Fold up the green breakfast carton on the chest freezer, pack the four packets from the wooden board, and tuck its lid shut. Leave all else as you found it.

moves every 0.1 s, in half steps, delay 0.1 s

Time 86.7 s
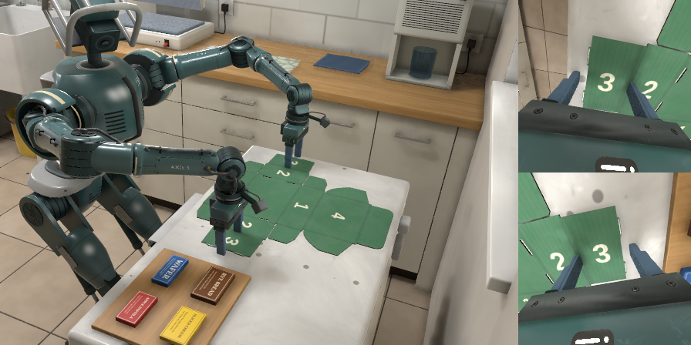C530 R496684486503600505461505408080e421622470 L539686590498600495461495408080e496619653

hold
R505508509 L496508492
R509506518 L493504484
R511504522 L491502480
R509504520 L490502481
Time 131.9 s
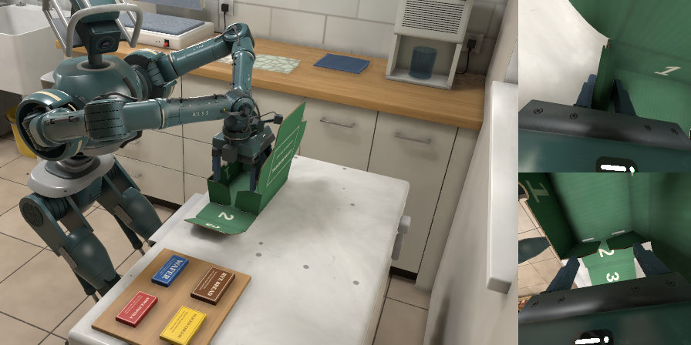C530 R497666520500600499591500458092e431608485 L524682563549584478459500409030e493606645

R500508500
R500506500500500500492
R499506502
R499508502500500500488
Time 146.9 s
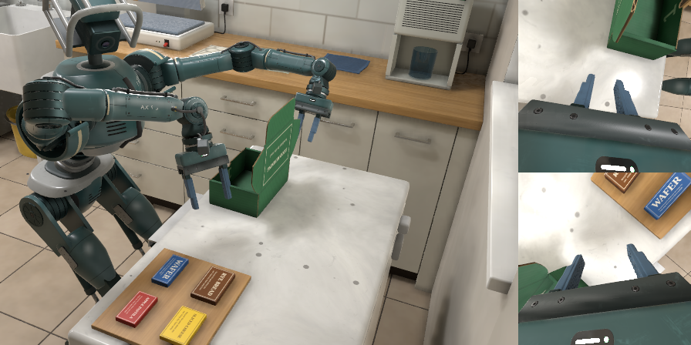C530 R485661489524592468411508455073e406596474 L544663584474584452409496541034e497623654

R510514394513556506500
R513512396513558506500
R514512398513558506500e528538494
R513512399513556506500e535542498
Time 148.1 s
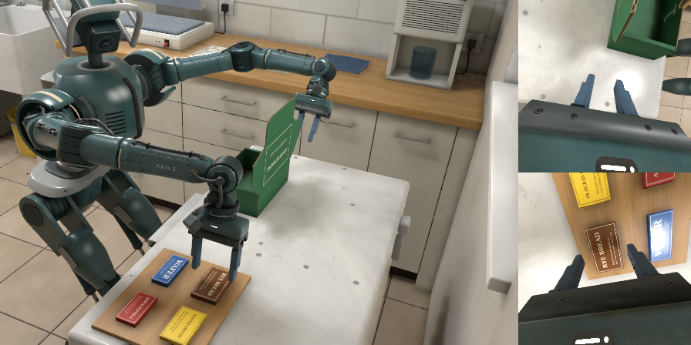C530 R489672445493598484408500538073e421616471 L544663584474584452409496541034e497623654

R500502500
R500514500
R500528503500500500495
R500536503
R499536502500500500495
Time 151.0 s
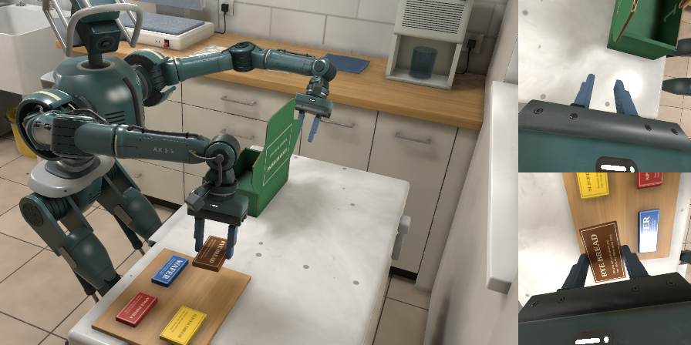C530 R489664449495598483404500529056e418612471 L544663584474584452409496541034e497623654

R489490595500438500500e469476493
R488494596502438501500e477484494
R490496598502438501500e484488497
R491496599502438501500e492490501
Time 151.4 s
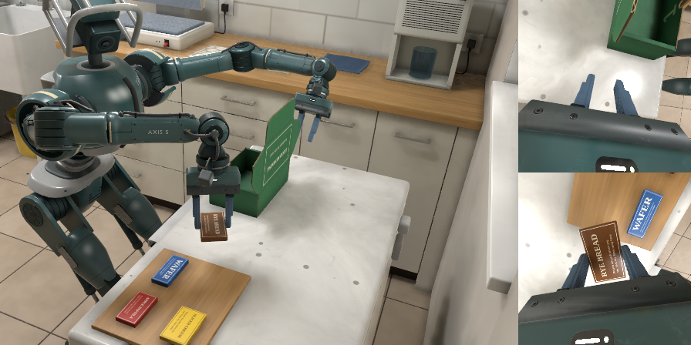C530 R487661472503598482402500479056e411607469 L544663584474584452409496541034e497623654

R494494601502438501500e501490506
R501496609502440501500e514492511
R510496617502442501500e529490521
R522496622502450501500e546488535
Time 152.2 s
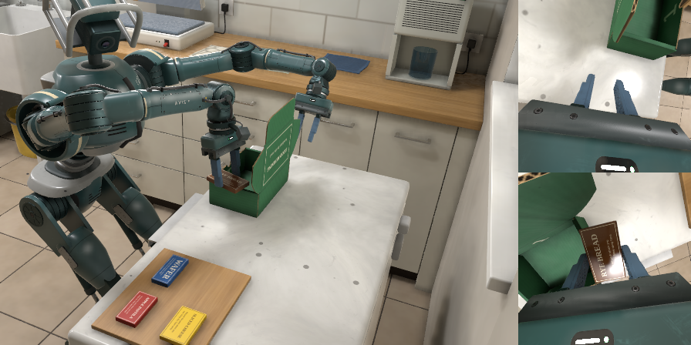C530 R494660519514598489441499419056e423602480 L544663584474584452409496541034e497623654

R559500611500480500500e569504586
R561500612500480500500e567510592
R559506608501482498500e559512592
R545536587501486498500
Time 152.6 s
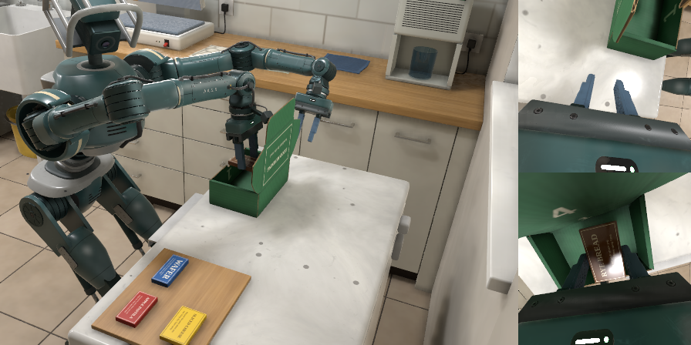C530 R507660542515599491453499412056e438603498 L544663584474584452409496541034e497623654

R531572557500492500500
R515592526500496500500
R505592507
R498572499
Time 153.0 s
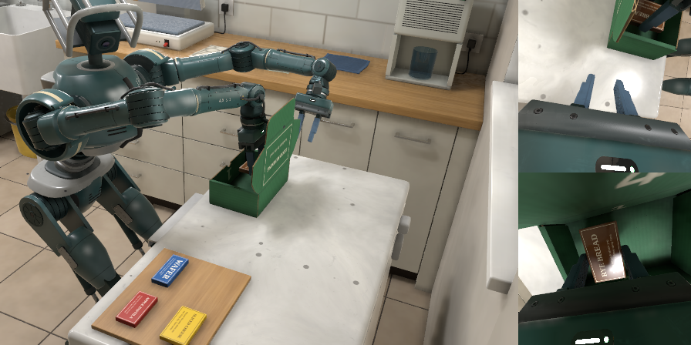C530 R512672553515599492458499409056e447611509 L544663584474584452409496541034e497623654

R498546499501500498514
R500522500
hold
hold
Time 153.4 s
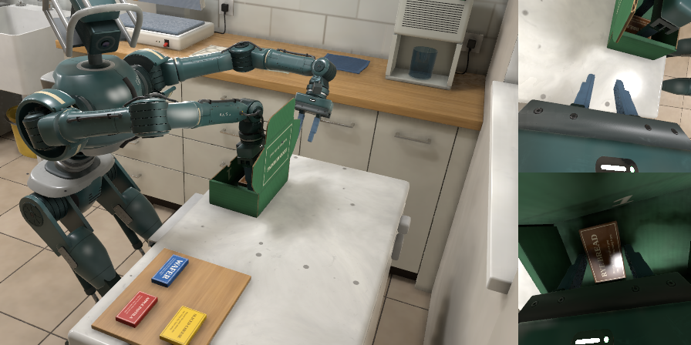C530 R512683553515599493458500409065e448616508 L544663584474584452409496541034e497623654

hold
R498500499
hold
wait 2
R502468501e495478506
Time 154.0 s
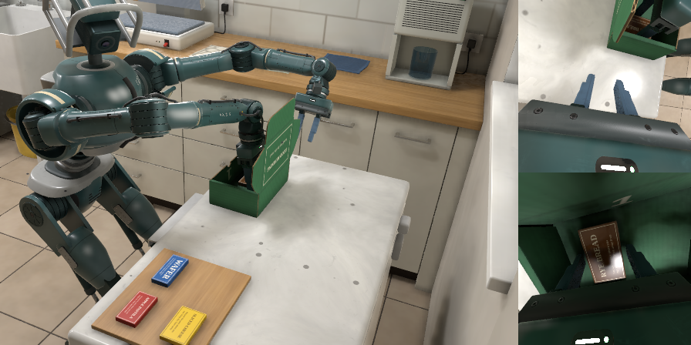C530 R512683553516599493458500409070e448616508 L544663584474584452409496541034e497623654

R500432500
R500400497
R493394486500504500500
R476420454500512500500e467456468
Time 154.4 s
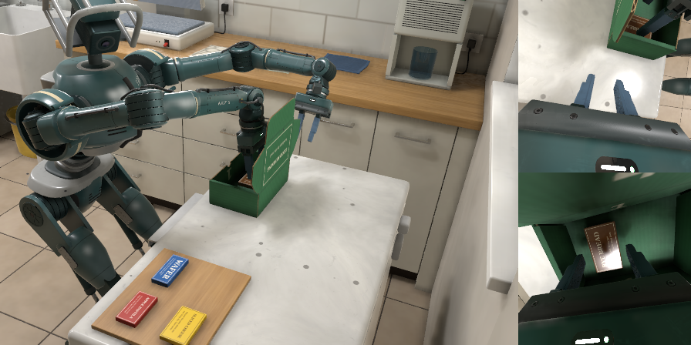C530 R512671552516598493458500409070e446610508 L544663584474584452409496541034e497623654

R455458416498522499500e452462435
R444486395497526500500e442474416
R440496391499528502500e439484414
R440500391499528502500e434490417
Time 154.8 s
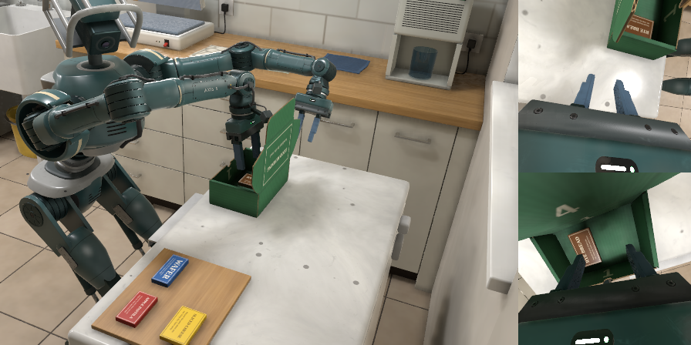C530 R506660541516598490449499414070e437603497 L544663584474584452409496541034e497623654

R441502389498528499500e431496423
R444500389498528499500e429500432
R447500389499530502500e430504437
R455502385499534502500e435508447
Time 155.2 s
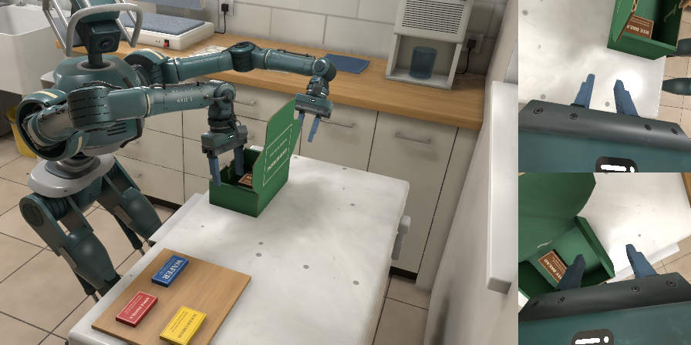C530 R492660515514598486431499428070e422601480 L544663584474584452409496541034e497623654

R462504383497536500500e440512453
R470506379497540500500e448514462
R480506377497542500500e459514471
R486508375497544500500
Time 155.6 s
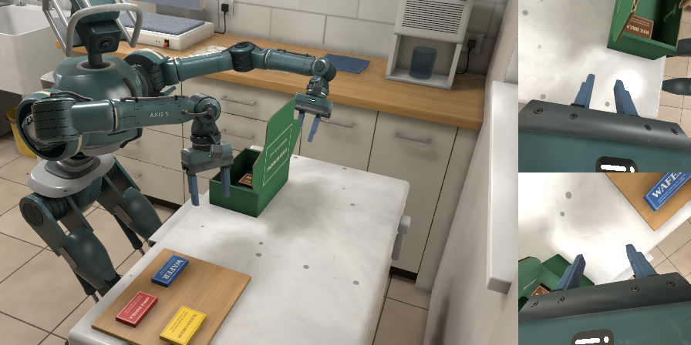C530 R483660491509598482415499448070e409604470 L544663584474584452409496541034e497623654

R490510377496544499500
R492510377496546499500
R492508377496546499500e496514492
R492508377496546499500e505512497
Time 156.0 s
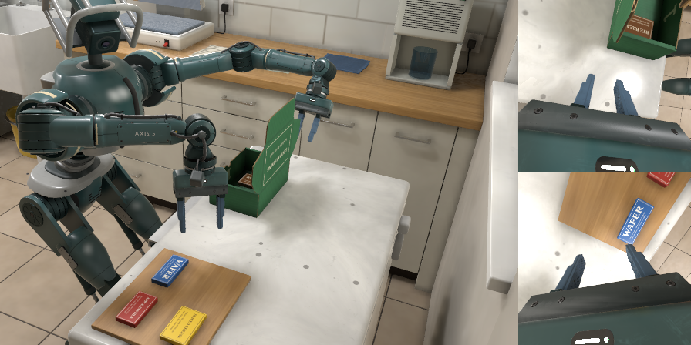C530 R481662465503598479402498478070e405608466 L544663584474584452409496541034e497623654

R492510377496546499500e516514500
R494510378498544499500e526518503
R493508380497544497500
R494510391496540499500
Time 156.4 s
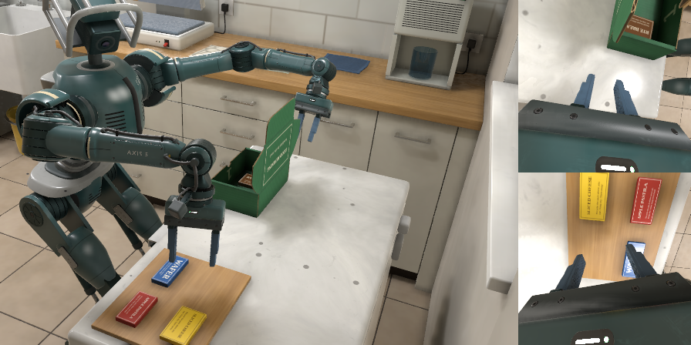C530 R479664439496597478401499511070e407611466 L544663584474584452409496541034e497623654

R496512401496536499500
R500522425497528500500
R501536454497518500500
R501536480
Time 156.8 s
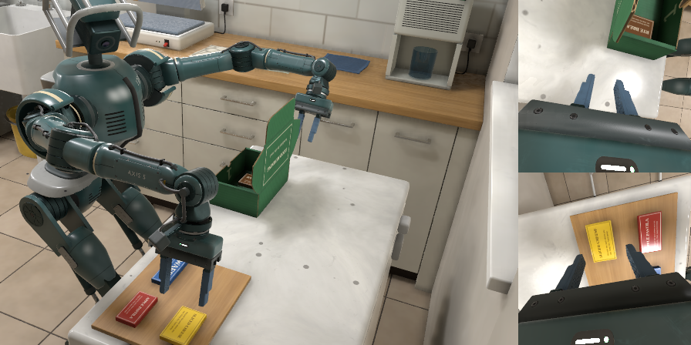C530 R477667418490597478407499537070e418618469 L544663584474584452409496541034e497623654

R501520493
R501504498498500499500
hold
hold
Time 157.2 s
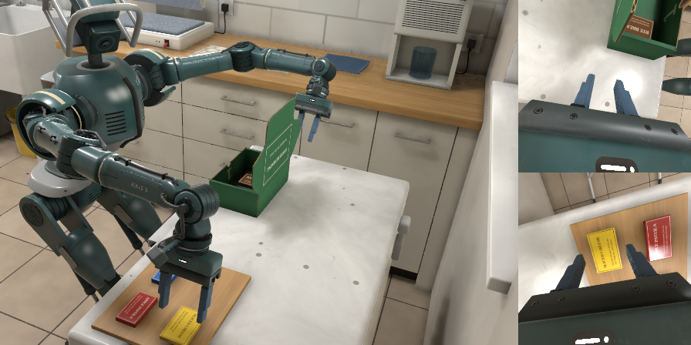C530 R477672416490597477408500540070e420622469 L544663584474584452409496541034e497623654

R502516504500498500497
R502530507500496500495
R503538505
R502534501501498498496
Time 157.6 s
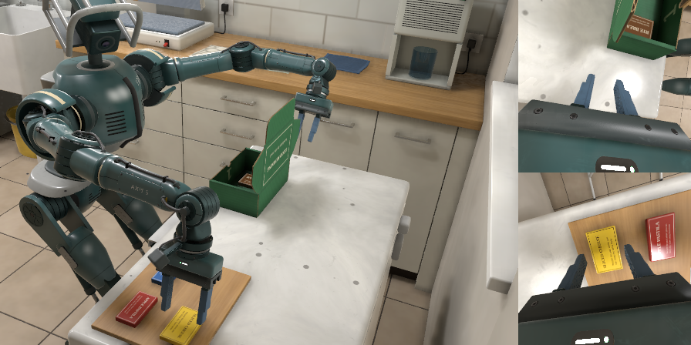C530 R477675416490597477408500539065e419622469 L544663584474584452409496541034e497623654

R500526500
R500516500
R502508501
hold
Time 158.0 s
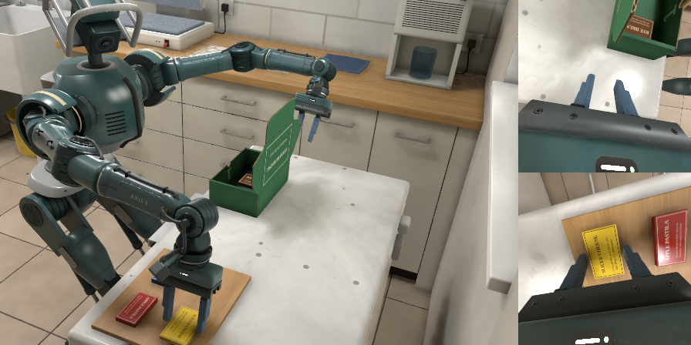C530 R478681416491597477408500538061e418625468 L544663584474584452409496541034e497623654

hold
R498498499500500500495
hold
R500500500500500500495
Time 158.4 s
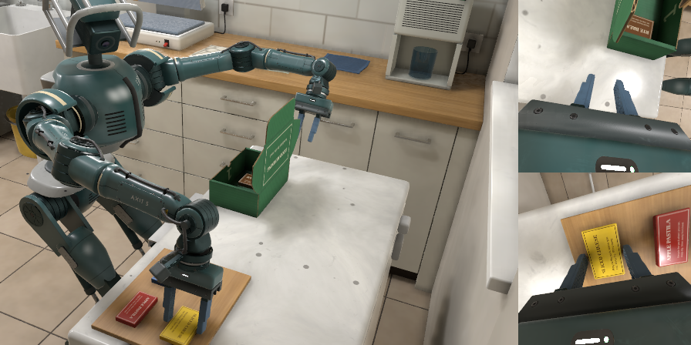C530 R478681416491597477408500538056e418625468 L544663584474584452409496541034e497623654

hold
R500498500
R500490500
R500476500500500500497
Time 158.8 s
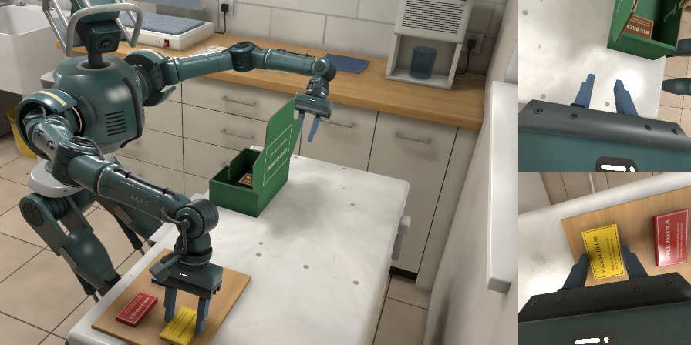C530 R478681416491597477408500538054e418625468 L544663584474584452409496541034e497623654

R500460500
R500452500
R502466501
hold
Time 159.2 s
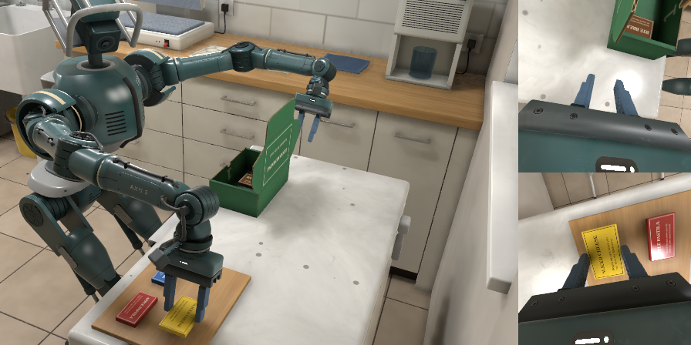C530 R478672416491597477408500538054e419622468 L544663584474584452409496541034e497623654

R500500500
hold
R500494500
R501470506500498500500
R503444515500494500500
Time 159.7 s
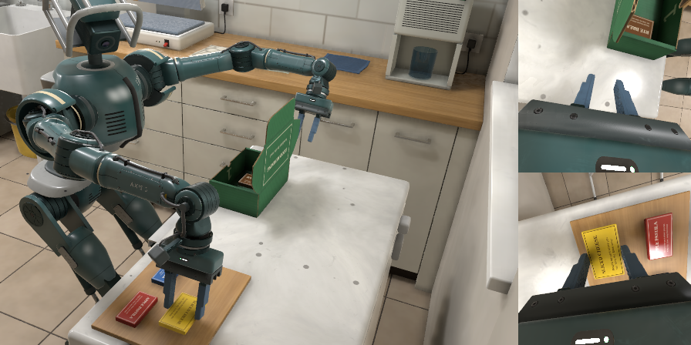C530 R478672416491597478408500538054e419622469 L544663584474584452409496541034e497623654

R504448542500482500500e471458494
R504470568500472500500e449456484
R503486588502464501500
R506490603502456501500
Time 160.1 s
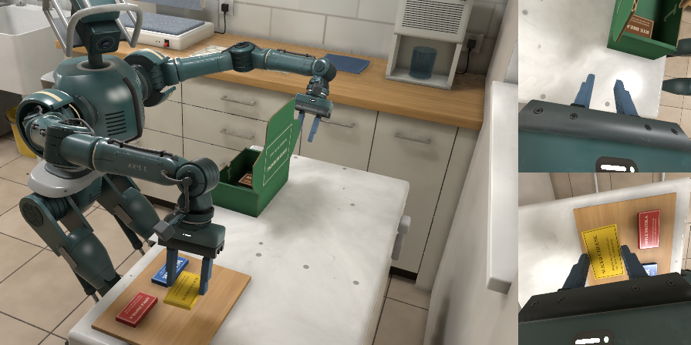C530 R478663424493597476404500527054e413614468 L544664585474584452409496541034e497623654

R508494616500450500500
R509496624500448500500e467482493
R508498626502446501500e480482499
R508498626502446501500e492484504
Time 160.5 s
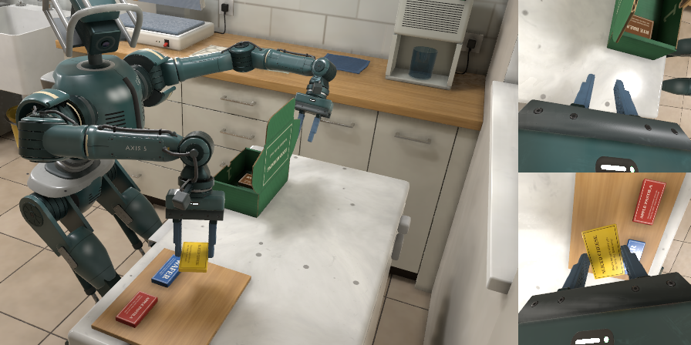C530 R480661448502597475400500493054e404610465 L544663584474584452409496541034e497623654

R511496625503446500500e501488506
R511496625503448500500e510488510
R511496625502448501500e519486515
R514498625502450501500e530486520
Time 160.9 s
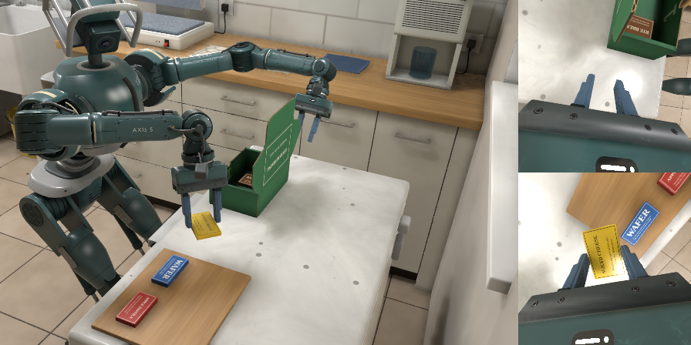C530 R482660474511597477410500456054e404607466 L544663584474584452409496541034e497623654

R520496623502452501500e541486526
R530498621502456501500e552486535
R538498617502460501500e561488542
R547498616503464500500e569490552
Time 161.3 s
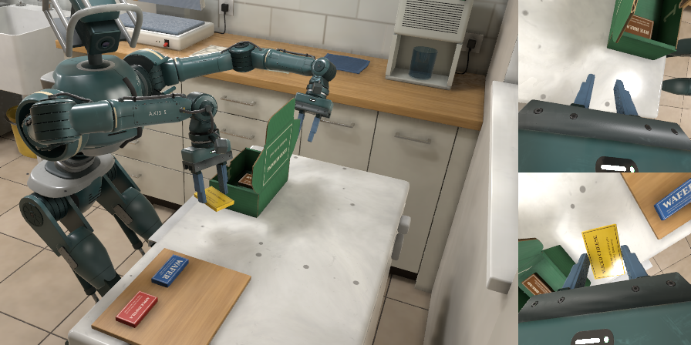C530 R486660499517597482430499428054e412604472 L544663584474584452409496541034e497623654

R555498613501468498500e573494560
R560500609500472500500e573498568
R557510601500474500500e569506567
R543546577501480498500e554522547
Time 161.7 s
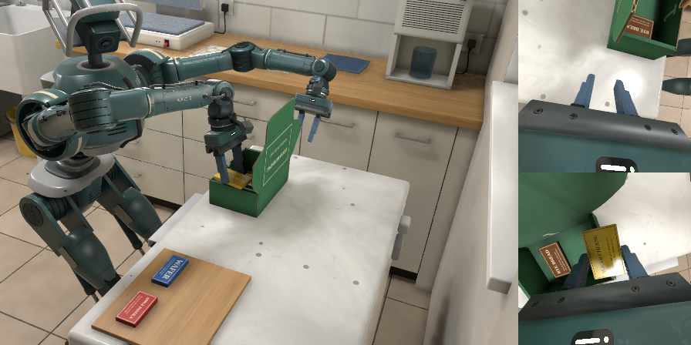C530 R496659520520597487447499415054e427602484 L544663584474584452409496541034e497623654

R526578547501488498500e539534525
R512596517e526540506
R502586504e515536497
R498566499
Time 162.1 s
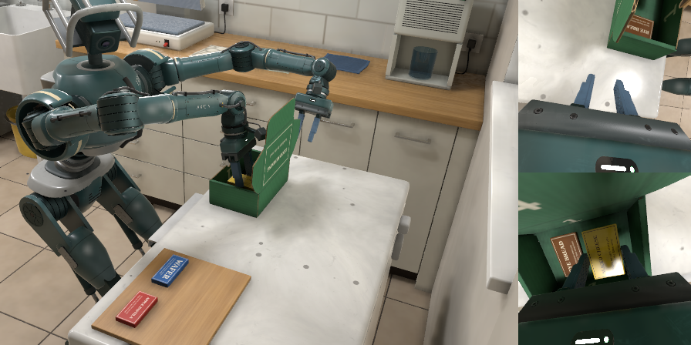C530 R504670534521597489458499409054e436608491 L544663584474584452409496541034e497623654

R498542499500500500513
hold
hold
R500500500
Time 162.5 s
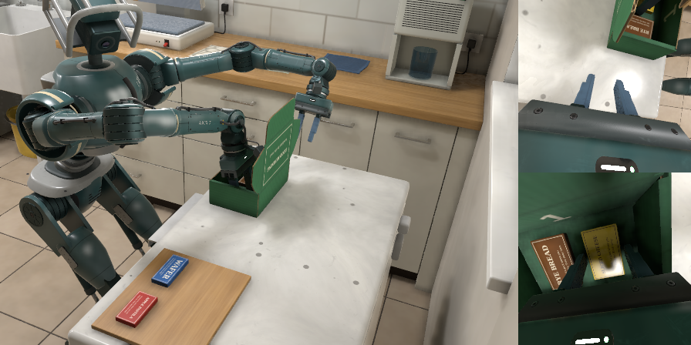C530 R504683534521597489458499409064e438613491 L544663584474584452409496541034e497623654

R500500500
hold
hold
R500466500
R500432500
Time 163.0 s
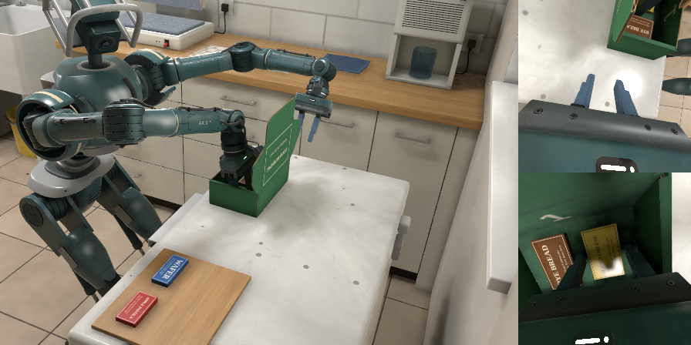C530 R504683534522597489458499409067e438613491 L544663584474584452409496541034e497623654

R498400496501502498500e480454502
R493394484500506500497e473452498
R474420450500518500500e456462474
R451460415502532501500e442480447
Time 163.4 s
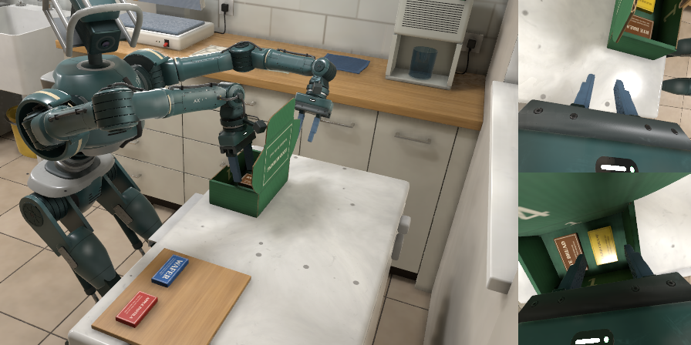C530 R502662532522597489456500410064e434605490 L544663584474584452409496541034e497623654

R437488394502540501500e429490432
R437498391502542501500e427498435
R438502389502544501500e425504441
R441502389502544501497e425510446
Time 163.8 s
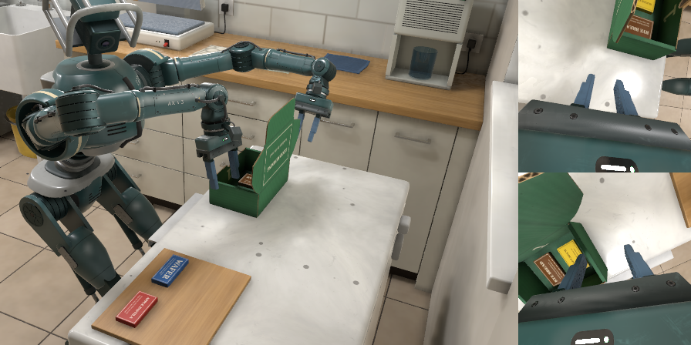C530 R491660513518597485435501424064e420602478 L544663584474584452409496541034e497623654

R443504386502546501500e429514452
R446506386502546501500e432516457
R449508386502546501500e437518464
R452510385502546501500e440520469
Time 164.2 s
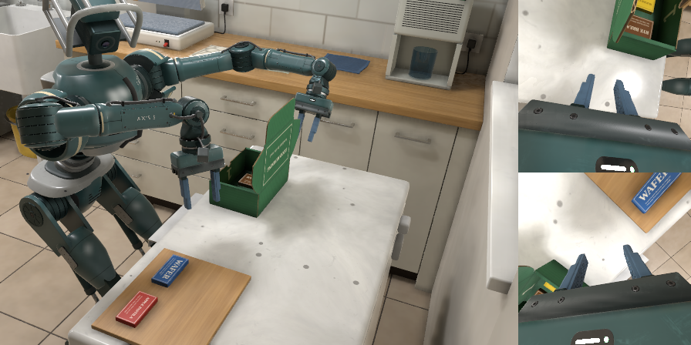C530 R478661487512598482412502453061e405605468 L544663584474584452409496541034e497623654

R453510384500548503500
R454510382500548503500
R455510385502548501500
R453510384502548501500e460520485
